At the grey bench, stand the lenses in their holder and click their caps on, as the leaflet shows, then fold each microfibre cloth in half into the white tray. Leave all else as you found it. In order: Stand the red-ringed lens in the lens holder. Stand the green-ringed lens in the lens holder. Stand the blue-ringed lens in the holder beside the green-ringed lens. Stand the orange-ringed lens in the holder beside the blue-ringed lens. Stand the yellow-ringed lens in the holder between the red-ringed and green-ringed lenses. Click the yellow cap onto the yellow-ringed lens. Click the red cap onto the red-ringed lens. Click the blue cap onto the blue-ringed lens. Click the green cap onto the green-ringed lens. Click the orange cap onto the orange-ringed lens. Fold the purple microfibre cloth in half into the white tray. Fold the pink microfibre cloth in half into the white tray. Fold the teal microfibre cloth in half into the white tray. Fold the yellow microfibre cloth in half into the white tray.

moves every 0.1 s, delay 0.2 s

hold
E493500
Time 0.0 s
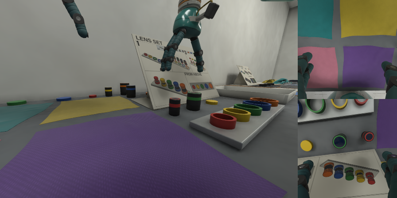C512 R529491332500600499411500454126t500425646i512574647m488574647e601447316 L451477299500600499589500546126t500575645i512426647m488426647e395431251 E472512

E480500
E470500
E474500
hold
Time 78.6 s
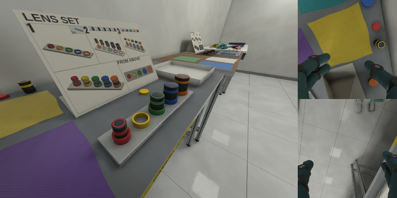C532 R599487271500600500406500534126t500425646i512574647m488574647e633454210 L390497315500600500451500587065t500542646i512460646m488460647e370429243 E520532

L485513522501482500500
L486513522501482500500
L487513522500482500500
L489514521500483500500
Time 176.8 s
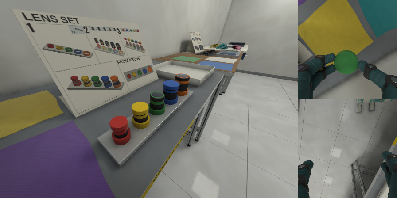C532 R599487271500600500406500534126t500425646i512574647m488574647e633454210 L378504310499600500401499484040t500528645i512470646m488471646e377417242 E520532

L540487485500512500500e503495489
L541488487499512500500e501498493
L541490489499511499500e494507498
L543494492500510499500e492511506
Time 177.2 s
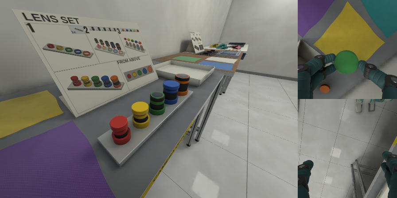C532 R599486271500600500406500534126t500425646i512574647m488574647e633454210 L396498304499600500400499502040t500528645i512470646m488471646e379414236 E520532

L544496496500510499500e494509514
L544499498499510499500e495510524
L544500500499510500500e495513531
L544500500500509500500e495518537
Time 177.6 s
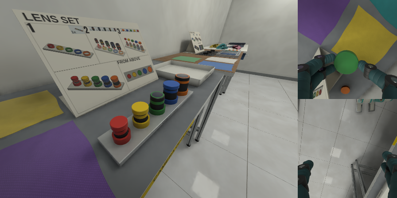C532 R599487271500600500406500534126t500425646i512574647m488574647e633454210 L415496301500600500402500518040t500528645i512470646m488471646e377417238 E520532

L545501500500509499500e495526544
L545500500500510499500
L545500500500510499500
L544500501500509499500
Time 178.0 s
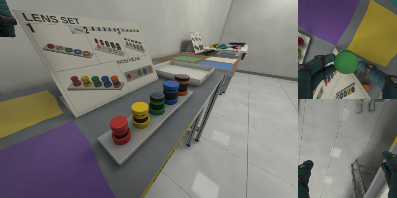C532 R599487271500600500406500534126t500425646i512574647m488574647e633454210 L435496301500600500405500532040t500528645i512470646m488471646e375425254 E520532

L545501502500509500500e526557568
L545504503500509500500
L545506504500508500500e542529549
L544507505500507500500e541510537
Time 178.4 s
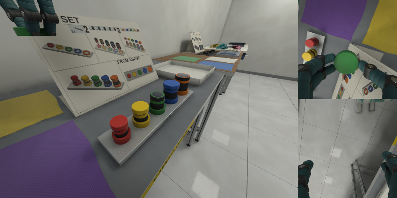C532 R599487271500600499406500534126t500425646i512574647m488574647e634454210 L457496301500600500412500547040t500528645i512470646m488471646e385453289 E520532

L544510506500506500500e540501530
L543512506500506499500e539499525
L543510507500506499500e538501522
L542510507500506499500e542507520
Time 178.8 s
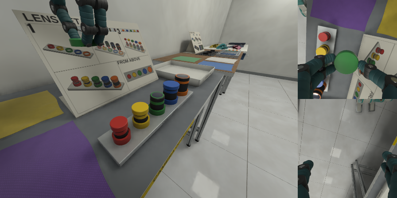C532 R599487271500600500406500534126t500425646i512574647m488574647e633454210 L477500304500600500417500555040t500528645i512470646m488471646e403456304 E520532

L543510508500506499500e542512518
L542510507500506499500
L539510507500505500500
L532510505501505500500
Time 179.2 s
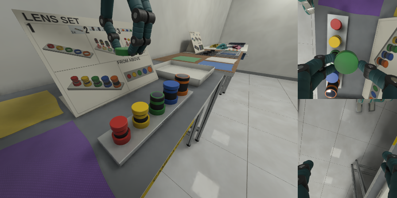C532 R599487271500600500406500534126t500425646i512574647m488574647e633454210 L493504307500600499421501562040t500528645i512470646m488471646e417459310 E520532

L525512504501505499500
L517513503
L510515502
L506515501
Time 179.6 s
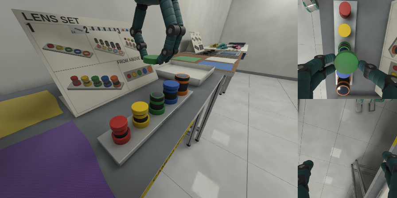C532 R599486271500600500406500534126t500425646i512574647m488574647e633454210 L507510309500600500426500567040t500528645i512470646m488471646e433464314 E520532

L504516501
L501517500
L500517500
L500515500
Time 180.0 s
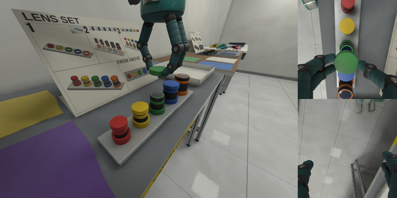C532 R599486271500600500406500534126t500425646i512574647m488574647e633454210 L509516309500600500426500567040t500528645i512470646m488471646e435467314 E520532

L500513500
L500508499
hold
hold
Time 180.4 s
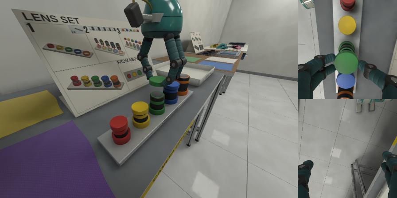C532 R599486271500600500406500534126t500425646i512574647m488574647e633454210 L509522309500600500426500567040t500528645i512470646m488471646e434470314 E520532

hold
L500504501
L500508501
L499510500
L499510500
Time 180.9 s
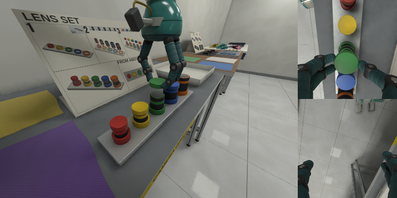C532 R599486271500600500406500534126t500425646i512574647m488574647e633454210 L509524309501600500426500567040t500528645i512470646m488471646e434471314 E520532

L500509500
L501509500
L500508500
L500506500
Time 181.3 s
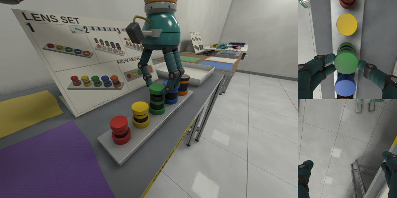C532 R599486271500600500406500534126t500425646i512574647m488574647e633454210 L509528309501600500426500567040t500528645i512470646m488471646e434473313 E520532

L500504500
L500503500
L500503500
L500503500
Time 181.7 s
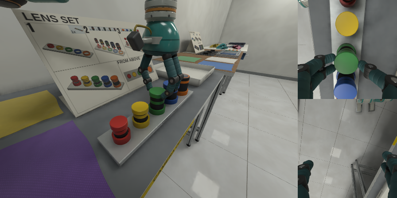C532 R599486271500600500406500534126t500425646i512574647m488574647e633454210 L509530309501600500426500567040t500528645i512470646m488471646e434475313 E520532

L500502500
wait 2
L500501500t500487496i500510498m500510498
L500502500t500480493i500516496m500516496
L500503500t500479493i500517496
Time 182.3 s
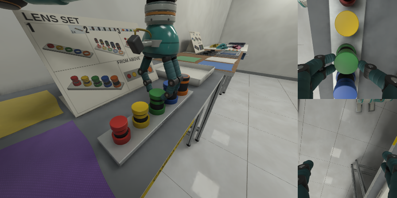C532 R599486271500600500406500534126t500425646i512574647m488574647e633454210 L509532309501600500426500567040t500528645i512470646m488471646e434476313 E520532

Lm500516496
L500502500
L500503500
L500504500
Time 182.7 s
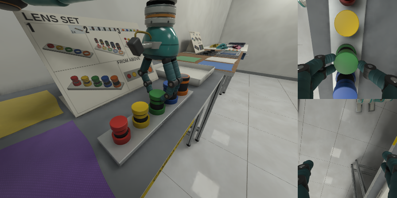C532 R599486271500600500406500534126t500425646i512574647m488574647e633454210 L509532309501600500426500567039t500527644i512471646m488471646e434476313 E520532

L500504500
L500505500
L500506500
L500506500
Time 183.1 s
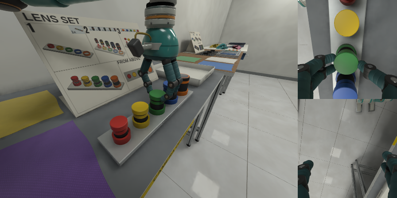C532 R599487271500600500406500534126t500425646i512574647m488574647e633454210 L509533309501600500426501567039t500527644i512471646m488472646e434476313 E520532

L500507500
hold
hold
L499504500
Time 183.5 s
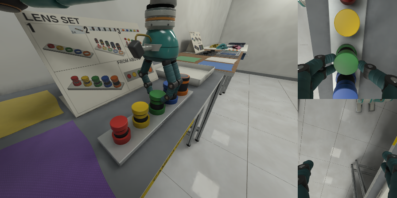C532 R599487271500600500406500534126t500425646i512574647m488574647e633454210 L509533309501600500426501567038t500527644i512471646m488472646e434477313 E520532

L499502500
L500501500500500501500
L500500500
L500498500
